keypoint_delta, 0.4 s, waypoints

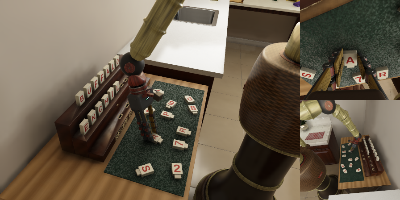R 36 613 615, 28 94 -19, 57 0 82, 33. Camera 645, 3 60 80, 100 -5 0

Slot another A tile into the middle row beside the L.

R508454511476506516461511507
